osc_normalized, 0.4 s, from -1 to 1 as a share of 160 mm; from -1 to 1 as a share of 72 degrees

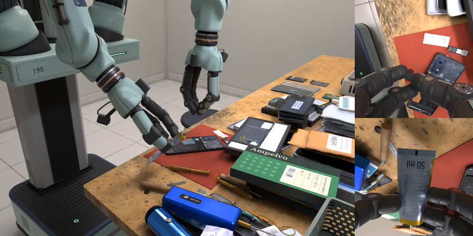R 705 -152 78, 62 32 -72, -61 77 -18, 29, tips 0 -28 159, 15 25 160, -15 23 161. L 636 47 85, -2 -9 -100, 99 -15 -1, 0, tips 0 6 175, 15 -18 178, -15 -4 175. Camera 1080 -588 399, -58 70 -41, 77 64 1

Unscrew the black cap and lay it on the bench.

[0.163, -0.017, -0.029, -0.008, 0.159, -0.134, 0.81, 0.000, -0.004, 0.008, 0.000, 0.006, 0.008, 0.000, -0.006, -0.006, -0.011, 0.089, -0.208, 0.050, -0.015, -0.047, 1.00, 0.000, 0.007, 0.007, 0.000, 0.007, -0.007, 0.000, 0.000, 0.000]
